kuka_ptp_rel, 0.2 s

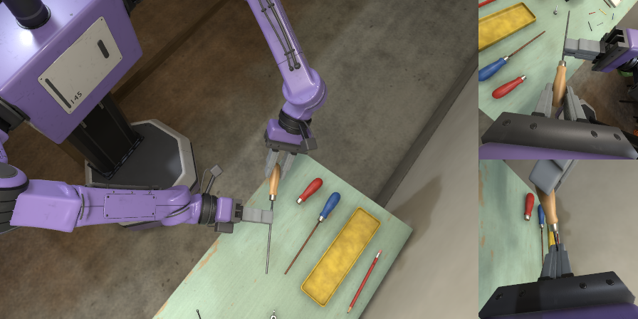R joints 126 14 28 104 -27 44 61, 652 -42 109, 84 47 -28, 29 4 95, 4. L joints 128 15 29 77 20 -54 139, 613 59 121, 11 -59 -80, -86 -46 23, 24. Torso joints 669. Camera 696 -222 902, -20 31 -93, 84 55 0

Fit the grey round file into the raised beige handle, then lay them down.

R: PTP_REL {A1 3.67, A2 -2.52, A3 -1.04, A4 -2.09, A5 8.90, A6 -13.12, A7 3.00}
R: GRIP(0.0)
L: PTP_REL {A1 4.03, A2 -1.69, A3 -1.89, A4 5.54, A5 -4.18, A6 9.33, A7 -3.96}
L: GRIP(0.3)
